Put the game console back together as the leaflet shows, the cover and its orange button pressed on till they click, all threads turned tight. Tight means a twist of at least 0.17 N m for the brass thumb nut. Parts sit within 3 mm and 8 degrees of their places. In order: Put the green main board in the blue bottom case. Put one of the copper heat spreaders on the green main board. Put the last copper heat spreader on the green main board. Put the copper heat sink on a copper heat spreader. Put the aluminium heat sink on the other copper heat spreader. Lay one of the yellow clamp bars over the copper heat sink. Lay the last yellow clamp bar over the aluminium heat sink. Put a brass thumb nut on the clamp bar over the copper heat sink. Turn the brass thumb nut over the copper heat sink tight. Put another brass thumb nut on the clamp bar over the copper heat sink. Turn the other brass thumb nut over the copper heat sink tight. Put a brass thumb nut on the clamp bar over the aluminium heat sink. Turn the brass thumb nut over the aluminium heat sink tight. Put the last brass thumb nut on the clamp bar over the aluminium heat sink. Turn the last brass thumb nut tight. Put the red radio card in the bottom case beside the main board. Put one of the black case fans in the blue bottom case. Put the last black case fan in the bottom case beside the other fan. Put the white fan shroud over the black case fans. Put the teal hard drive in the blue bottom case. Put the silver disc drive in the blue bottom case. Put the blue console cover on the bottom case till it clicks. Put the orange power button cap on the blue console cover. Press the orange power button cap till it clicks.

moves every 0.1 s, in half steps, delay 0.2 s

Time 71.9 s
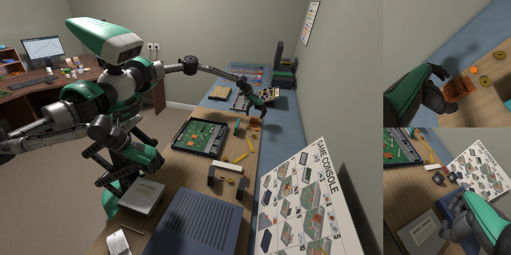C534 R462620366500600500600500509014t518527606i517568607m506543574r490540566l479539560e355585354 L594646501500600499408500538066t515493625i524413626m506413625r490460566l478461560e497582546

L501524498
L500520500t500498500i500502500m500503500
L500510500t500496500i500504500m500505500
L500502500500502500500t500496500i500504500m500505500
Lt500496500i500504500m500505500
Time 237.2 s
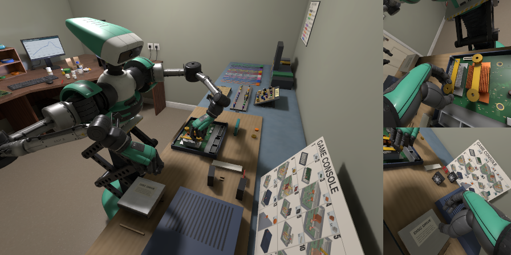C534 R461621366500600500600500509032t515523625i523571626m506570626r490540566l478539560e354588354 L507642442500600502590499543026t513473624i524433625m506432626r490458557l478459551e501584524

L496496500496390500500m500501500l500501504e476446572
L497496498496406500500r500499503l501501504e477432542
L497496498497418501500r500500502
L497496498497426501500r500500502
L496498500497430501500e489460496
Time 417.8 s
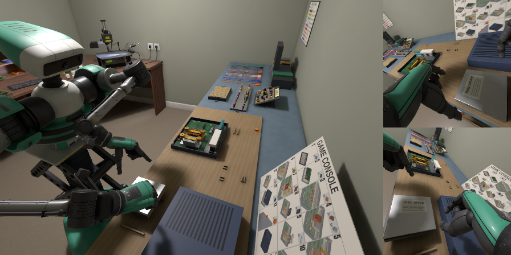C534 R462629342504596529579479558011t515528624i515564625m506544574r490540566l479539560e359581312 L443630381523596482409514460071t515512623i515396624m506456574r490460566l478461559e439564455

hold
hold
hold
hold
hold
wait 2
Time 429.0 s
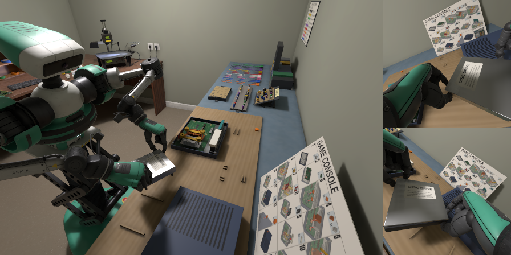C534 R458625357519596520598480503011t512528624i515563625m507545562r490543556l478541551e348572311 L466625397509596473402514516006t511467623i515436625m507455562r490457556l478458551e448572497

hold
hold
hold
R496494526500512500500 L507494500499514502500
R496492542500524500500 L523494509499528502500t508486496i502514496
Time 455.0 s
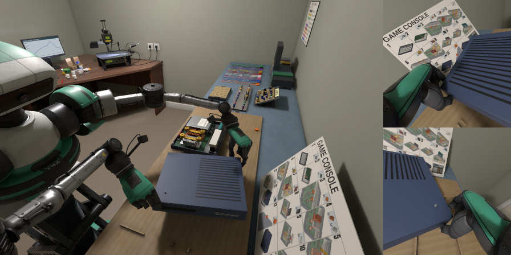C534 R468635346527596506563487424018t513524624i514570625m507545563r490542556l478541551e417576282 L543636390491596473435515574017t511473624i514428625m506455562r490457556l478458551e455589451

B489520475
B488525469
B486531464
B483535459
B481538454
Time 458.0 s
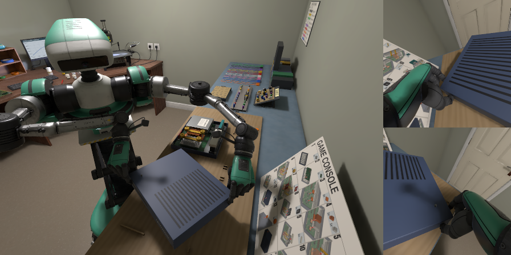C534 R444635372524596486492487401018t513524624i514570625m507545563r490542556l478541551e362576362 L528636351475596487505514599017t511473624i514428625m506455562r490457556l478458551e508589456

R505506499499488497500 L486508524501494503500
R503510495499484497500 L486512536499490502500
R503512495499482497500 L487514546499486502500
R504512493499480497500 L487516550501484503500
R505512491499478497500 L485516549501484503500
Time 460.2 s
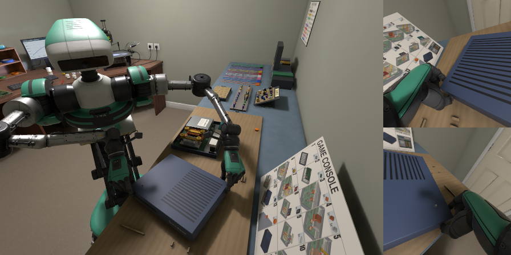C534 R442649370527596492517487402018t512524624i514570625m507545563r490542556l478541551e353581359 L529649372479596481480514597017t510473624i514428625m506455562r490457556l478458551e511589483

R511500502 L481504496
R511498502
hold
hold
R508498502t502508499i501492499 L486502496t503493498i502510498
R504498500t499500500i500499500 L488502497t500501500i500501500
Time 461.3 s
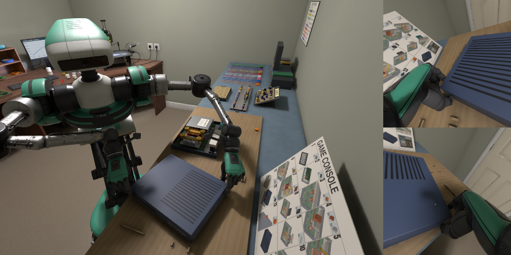C534 R441650370528596493519487403020t512523624i514571625m507545563r490542556l478541551e352581358 L529651372478596482481514597020t510475624i514426625m506455562r490457556l478458551e511590482

R497438498t502500500m500499506r500499506l501498505e487466502 L500434500t505503501i501504500m500502512r500503510l501503509
R486450480498496499500i501500500m500500507l500499504 L497430501m500501509r500502507l501502506
R474476461500492500500t502500500m500500506l500499502 L493438500i501503500m500500506l500501504
R458490441500488500500m500500505r500500502l500500502 L474442496m500500502r500500502l500500502
R449492428500484500500r500500502e401494502 L447450492500498500500m500500502
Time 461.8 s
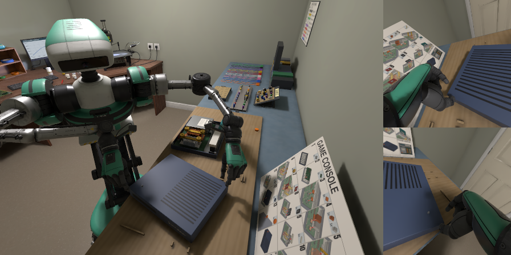C534 R439640368528596493520486403020t514523624i515572625m507544569r490541562l478540555e348576358 L529638372478596481481514597020t514478624i515428625m506456571r490459563l479461557e511588484

R442490417500480500500m500500502r500500502e387494510 L417468491500494500500m500500502r500500502
R436488409498476499500r500500502l501500502e381496520 L397484490500488500500m500500502l500500501
R433490405498474499500r500500502 L386498488500482500500r500500501
R434488403500472500500 L385498486499476502500
R433488405500470500500r500499501l500500501 L384500487501470503500
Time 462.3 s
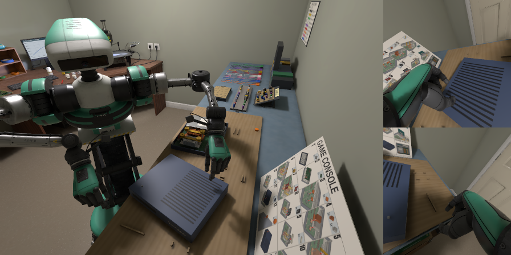C534 R425638347529596497537486408020t515523624i515572625m507543574r490541565l479539558e322575359 L510629370479596480475514596020t515478625i515428626m506457574r490459565l478461559e510585487

R433488405500470500500e430498535 L384500487501468503500e504490458
R433488405498468499500 L385498486499466502500e502486438
R434486403498468499500 L387496487499466502500e498486420
R434486403498470499500 L387498487499464502500e494488404
R434488403500472500500 L385500486499466502500e485488387
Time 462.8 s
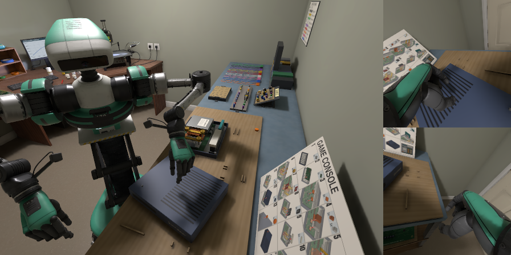C534 R408635322529596505561486422020t515523624i515572625m507543574r490540566l478539559e301575367 L480629366485596475450514585020t515478625i515428626m506457574r490460566l478461560e511583480

R434488403500472500500 L384498485499468502500e470486371
R435490406498474499500 L384500487502468501500e457484365
R437486410499478497500 L384498487502472501500
R438488412498482499500 L387498487502476501500
R446490422498488499500 L389500488502484501500e423498390
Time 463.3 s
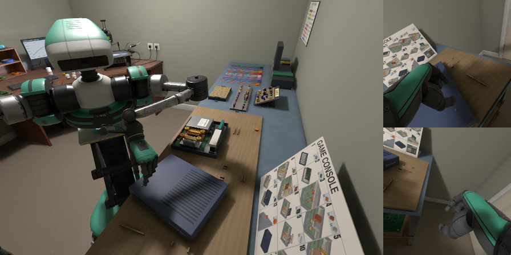C534 R390632296527596511577486438020t515523624i515572625m507543574r490540566l478539559e301580367 L451629363492596471427514567020t515478625i515428626m506457574r490460566l478461560e505580450

R454492433 L393500488e424498409
R463492448 L407500489e434500431
R472492460 L421498493500500500500e437498446
R485496477 L438498496
L454498496
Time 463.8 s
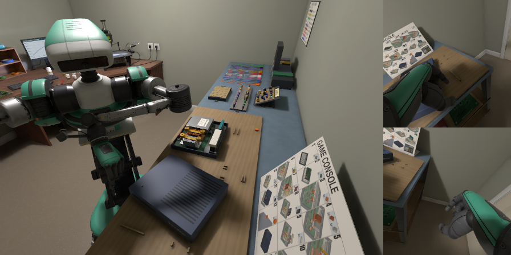C534 R378630279527595513581485444020t515523624i515572625m507543574r490540566l478539559e311585361 L424629360495596472421513560020t515478625i515428626m506457574r490460566l478461560e486579423

L476500497
L491500499
L500500500
hold
hold
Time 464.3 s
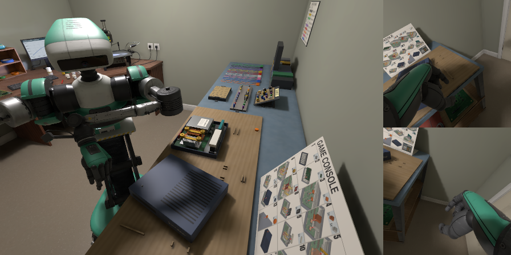C534 R377630277527595513581485443020t515523624i515572625m507543574r490540566l478539559e315585360 L416629359495596472421513560020t515478625i515428626m506457574r490460566l478461560e478580417

hold
B500500502
B499499510
B498498522
B497498534
R499498502 B497497544
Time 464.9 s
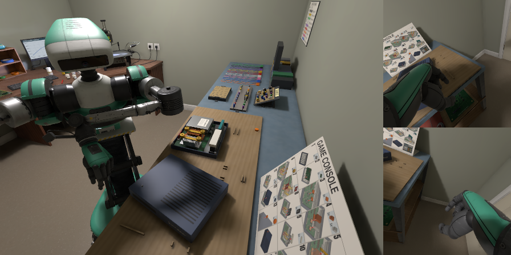C534 R380630277527595513582485445020t515523624i515572625m507543574r490540566l478539559e316584360 L417629360495596471420513558020t515478625i515428626m506457574r490460566l478461560e478580418

B496496554
B495495563
B495495571
L499498502 B495494576
B494494580
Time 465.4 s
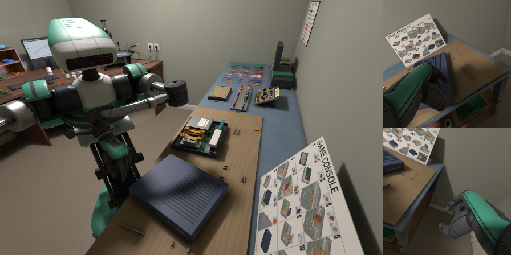C534 R413630281524595518591485461020t515523624i515572625m507543574r490540566l478539559e332584351 L434629369501596471410513542020t515478625i515428626m506457574r490460566l478461560e483580436

B494494582
B494494581
B494494579
B494494576
B495494571
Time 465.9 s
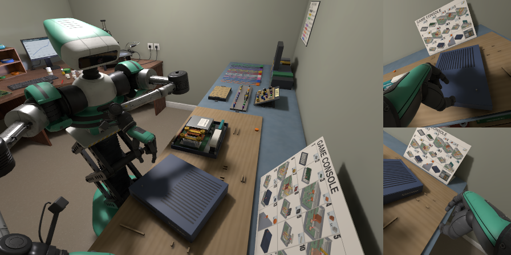C534 R457629297518595524598485486020t515523624i515572625m507543574r490540566l478539559e363584343 L454629387508596472402513517020t515478625i515428626m506457574r490460566l478461560e483580467

B495495563
B496496554
B497497544
B498497534
B498498522
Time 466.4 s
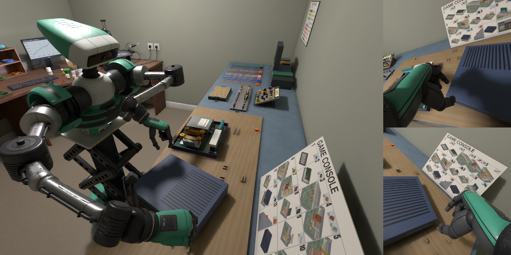C534 R494629323511596527598485512020t515523624i515572625m507543574r490540566l478539559e390584343 L468629410515596475401513492020t515478625i515428626m506457574r490460566l478461560e477580493

B499499510
hold
hold
hold
R490502494500502500500 L505506499
R479502488499504502500 L511510497501498498500
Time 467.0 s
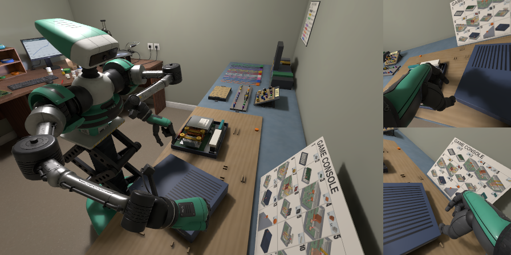C534 R501629330510595528597485517020t515523624i515572625m507543574r490540566l478539559e398584345 L471629415516596476402513486020t515478625i515428626m506457574r490460566l478461560e473580500

R474504485499504502500 L508508498
R476502486
R484502491500502500500
hold
R499500502
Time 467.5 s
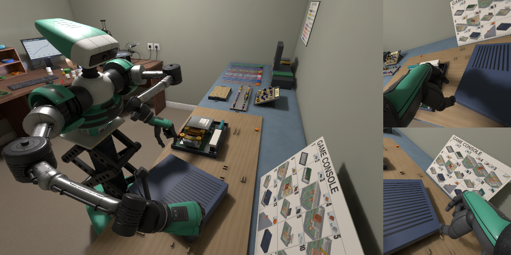C534 R497630327510596527598486515020t515523624i515572625m507543574r490540566l478539559e393584342 L472630414517596477402514486020t515478625i515428626m506457574r490460566l478461560e473580500

hold
hold
hold
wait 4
R503510502 L503510502
R507520504 L505522503
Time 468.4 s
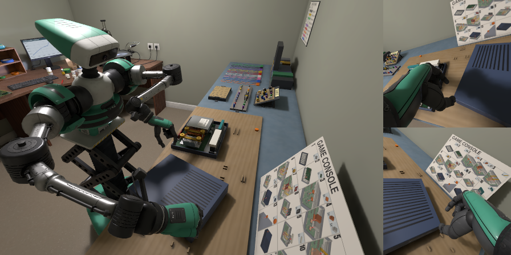C534 R496630326510596527598486514020t515523624i515572625m507543574r490540566l478539559e392585342 L472630415517596477402514486020t515478625i515428626m506457574r490460566l478461560e473580500

R507534504502500501500 L503536502
R503542502 L502542501
R502546501 L500546500
R500546500 L500546500e501516498
R497546501 L500546500e499514495
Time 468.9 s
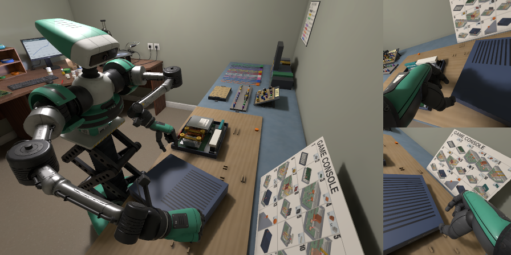C534 R497638327509596528598486514020t515523624i515572625m507543574r490540566l478539559e394587343 L473638415517596477402514485020t515478625i515428626m506457574r490460566l478461560e474584500

R498542499 L500544500
R500534500 L498536499
R501528503 L498528499
R499516506 L500514496
R498504511 L501504491
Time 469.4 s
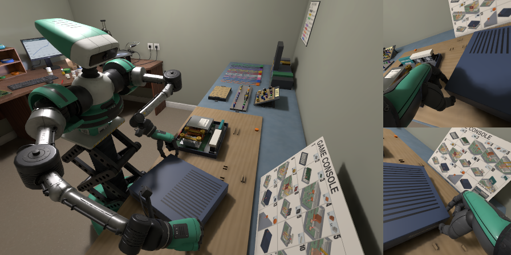C534 R497649327509595528598486514020t515523624i515572625m507543574r490540566l478539559e395592344 L473649415517596477402514486020t515478625i515428626m506457574r490460566l478461560e473589498

R498498508
L499498497
hold
Rt502505499i501494499m500500499r500500499 Lt501500500
Rt502510498i501489498m500500497r500500497l501500497 Lt501497499i501504499
R499498506t502516496i502484496 L500500496t501490498i501510498m500500498r500500498l501500499
R497498510t502516496i502484496m500500497r500500497 L502498492t502484496i502516496m500500497r500500497l501500497
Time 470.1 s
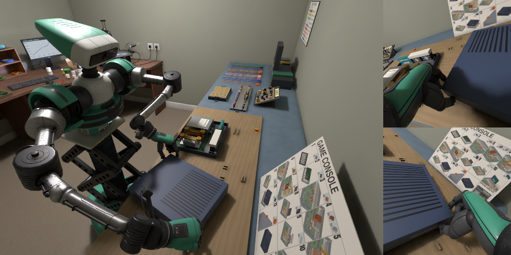C534 R497650328510596528598486514019t514523624i515571625m507543573r490540565l478539559e395593343 L473651413517596477402514485021t514478625i515428626m506457574r490460566l478461560e473590497

R497498512t503516497m500500497r500500497l501500498 L501498491t503482496i503517496m500500497r500500497
Ri503484496m500500497l501500498 L501498491i503516496m500500497r500500497l501500497
R499498513m500500497r500500497l500500498 L501498491m500500497r500500497
Rm500500497l500500498 L502498489m500500497r500500497l500500498
R498500515m500500497r500501497l500500498 Lm500500497r500500497l500500498
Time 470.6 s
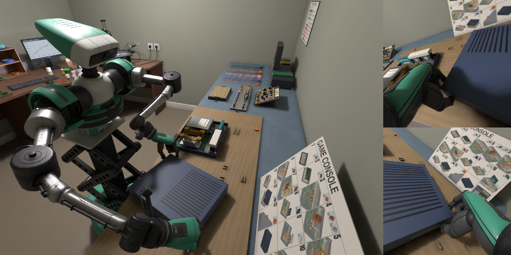C534 R497650328510596527598486513016t512526624i514570625m507544568r490540561l479539555e393593343 L473651413517596477402514485018t512476624i514430625m507457570r490460562l479461556e473590497

hold
R500500516t505514497m500501498r500501498l500501498 Lt506483496m500500497r500499497l500499498
hold
L502498489
Rm500501499r500502499l500501499 Lm500499498r499499499l500499499
Lt504483496
hold
Lm500499499r500499499l500499499
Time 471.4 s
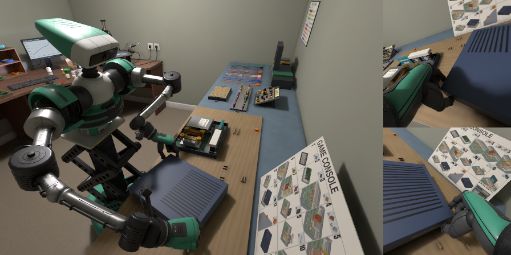C534 R496650328510596527598486513017t512526624i514571625m507545564r490541557l478541551e393593342 L474651413517596478402514485018t512476624i514430625m507457564r490459557l479460552e473590496

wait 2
R500492519 L501490491
R500482519 L501478491
R499470518502496501500 L502466489
R499462518t507514496r499501500 L502458489
R499452518t505515496 L501448491
R500444519 L501440491
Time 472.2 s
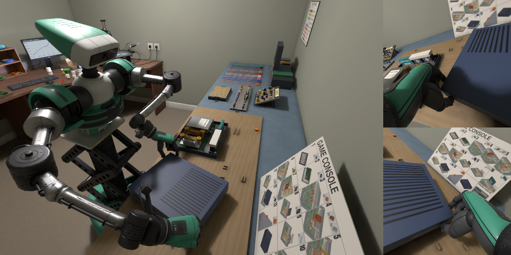C534 R496647328510596527598486513017t512526624i514571625m507545563r490542556l478541551e392591342 L474648413517596478402514485019t511476624i514430625m507455562r490458556l478458551e473589496

R502434520 L501430494e501464505
R503430527 L502426501e501460510
R503438550 L505436524e506470534
R503454574 L510452550497504501500e508478561
R495474590501504503500 L521472571497510501500e510486594
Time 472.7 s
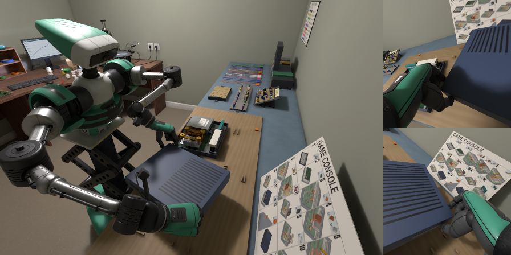C534 R497634329510596527598486513017t511526624i514571625m507545563r489543556l478541551e390586341 L474635413517596477402514485019t511476624i514430625m507455562r490458556l478458551e473582498

R486488599501512503500 L536486581498518499500e503492618
R474496599502518501500 L547496586498524499500e492500639
R465498598503522499500 L551498583498530499500e477504642
R462500596502524501500e448480493 L552496577499532497500
R461498593502526501500 L553494571499532497500
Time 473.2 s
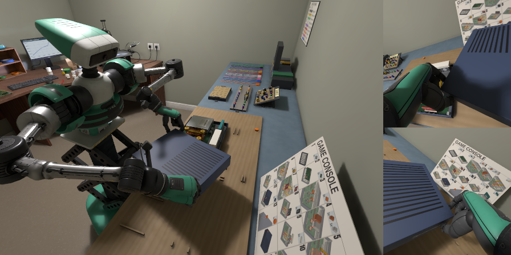C534 R495626347512596525599487503017t511526624i514571625m507545563r489543556l478541551e381581339 L481627433514596475401513494019t511476624i514430625m507455562r490458556l478458551e474579524

R462496592502526501500 L552494565498532499500
R462500592502524501500 L552498561498534499500
R464496593501524498500 L552496558498534499500
R466498589503524499500 L547498551498530499500
R479496564503514499500 L527498530498520499500
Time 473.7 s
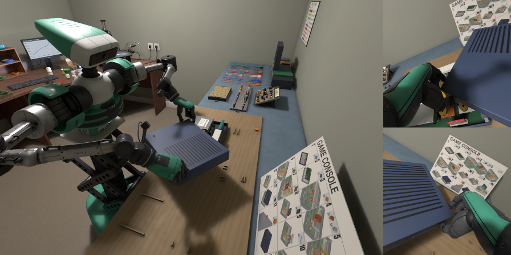C534 R485626366518596521597487478017t512526624i514571625m507545563r489543556l478541551e370578337 L494627453508596473403514520019t511476624i514430625m507455562r490458556l478458551e462582557

hold
hold
hold
R485496549500510500500 L515496514500516500500
R470496587501522498500 L535496539501528498500
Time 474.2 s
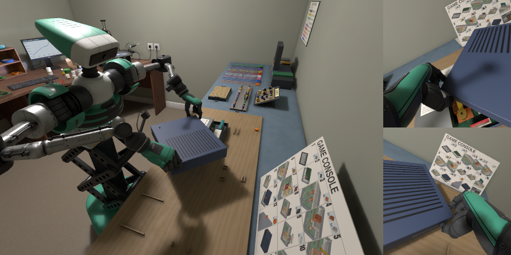C534 R480626377521596519593487465017t512526624i514571625m507545563r489543556l478541551e370578337 L501627461504596472406514532019t511476624i514430625m507455562r490458556l478458551e454583566

R466496612501526498500 L545494557498532499500
R470496617501524498500 L543496560498532499500
R481496614500518500500e597458529 L538496562498526499500e481504512
R492496609502512501500e602454539 L527498565498518499500e468502523
R501498605e600462547 L514498571
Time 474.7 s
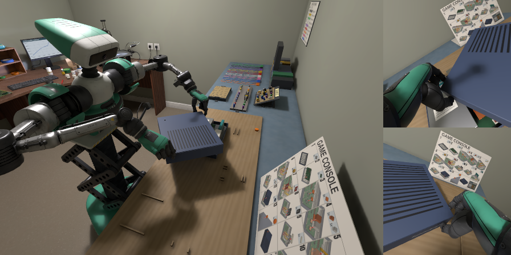C534 R474626391524596516586486450017t512526624i514571625m507545563r489543556l478541551e379575339 L509627471500596472413514547019t511476624i514430625m507455562r490458556l478458551e447584572

R506494604 L508496577498506499500
R508496600501496498500 L503498578
R512496598 L503498578
R513496596e577482566 L505500577
R512496598 L505500577
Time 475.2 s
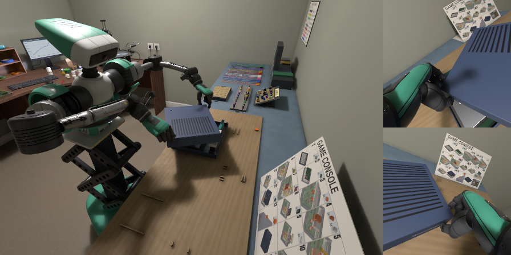C534 R473626418525596513581486443017t512526624i514571625m507545563r489543556l478541551e403567350 L516627494498596472418515555019t511476624i514430625m507455562r490458556l478458551e436586579

R512496598 L505500577
R512496598 L505500577
R512496593e555496579 L505498575
R511496588e545496573 L503498569
R509496580e537498571 L503500562
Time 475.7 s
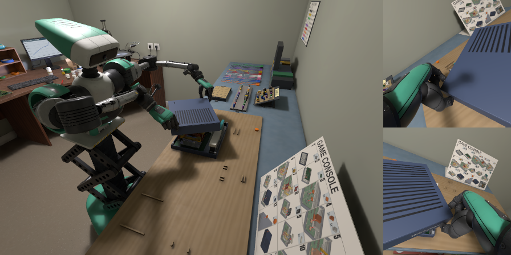C534 R475626441525596513581486443017t513526624i514571625m507545563r489543556l478541551e421565368 L519627516498596472418515555019t511476624i514430625m507455562r490458556l478458551e427587583

R508494572 L502498552
R507496562 L500498544t507483496r500499500
R506496552 L500498535499502502500
R507496544 L499500525
R505496535 L499500518
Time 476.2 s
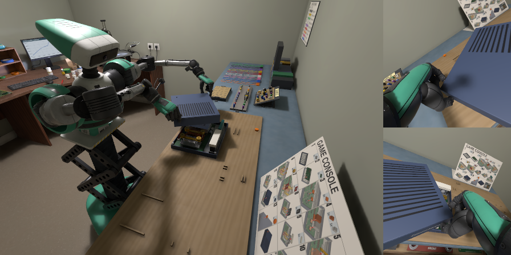C534 R477626459525596513581486443017t513526624i514571625m507545563r489543556l478541551e430565385 L522627534498596472418515555019t511476624i514430625m507455562r490457556l478458551e423588585

R502496524t503514496 L496498507
hold
R502496508
hold
hold
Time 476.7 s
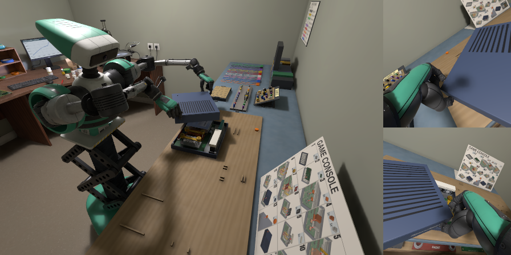C534 R478626465525596513581486443017t513527623i514571625m507545563r489543556l478541551e433565390 L522627540498596472418515555019t511476624i514430625m507455562r490457556l478458551e423588585

B499503493
B497509480
B496516465
B494522452
B493527441
B492531432
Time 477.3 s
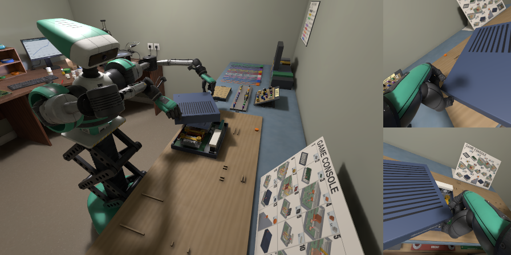C534 R478626463526596513579486440016t513527623i514571625m507545563r489543556l478541551e429566390 L525627536497596472420515558019t511476624i514430625m507455562r490457556l478458551e429588585

B492533427
B492534424
B492534425
B493532429
B493528437
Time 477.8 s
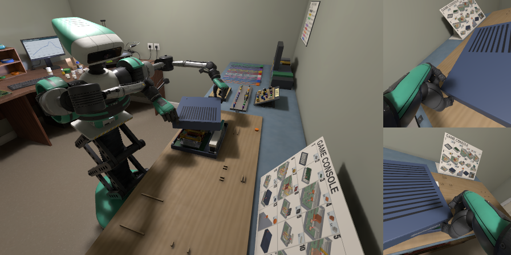C534 R476626453528596505561486422016t513527623i514571625m507545563r489543556l478541551e411566394 L540627511490596473438515577019t511476624i514430625m507455562r490457556l478458551e459588583

B494524447
B495518460
B497512474
B498505488
hold
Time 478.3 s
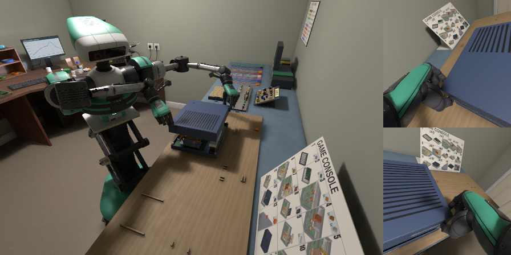C534 R473626445529596499543486411016t513527623i514571625m507545563r489543556l478541551e397566401 L548627488484596476456515588019t511476624i514430625m507455562r490457556l478458551e483588576

hold
hold
hold
hold
R509502505 L492504493
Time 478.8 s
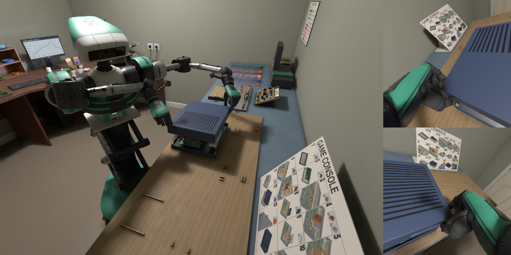C534 R472626444529596499541486410016t513527623i514571625m507545563r489543556l478541551e395566402 L548627486484596477458515589019t511476624i514430625m507455562r490457556l478458551e486588575

R510508503t502513497 L493510491
R511512504 L492514490
R510512506 L491514492
R508506507 L488510493
hold
